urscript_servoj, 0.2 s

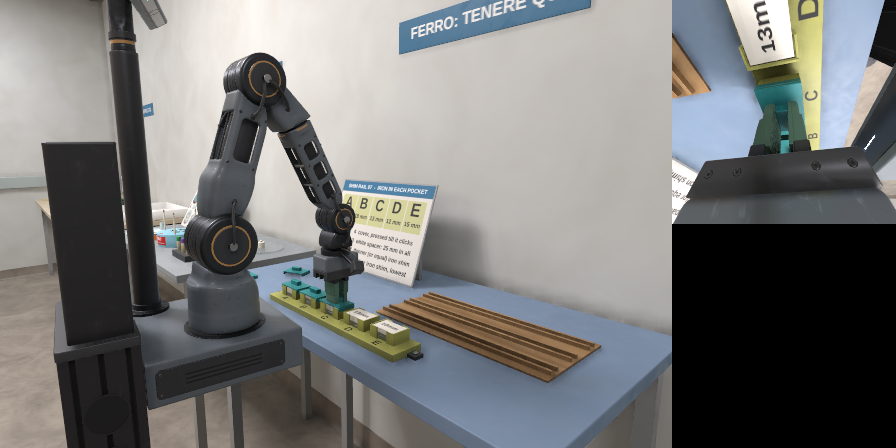R joints -4 9 143 0 27 -92, 333 18 54, 0 0 -100, -99 -11 0, 13. Torso joints 524. Base. Camera -182 -823 395, 52 84 -17, 85 -53 -2
servoj([-0.0667, 0.1656, 2.5033, 0.0025, 0.4704, -1.6138])
rq_move(220)
set_torso([0.524])
set_base([0.000, 0.000, 0.0000])

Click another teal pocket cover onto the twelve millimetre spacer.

servoj([-0.0652, 0.2080, 2.5005, 0.0095, 0.4330, -1.6226])
rq_move(239)
set_base([0.000, 0.000, 0.0001])
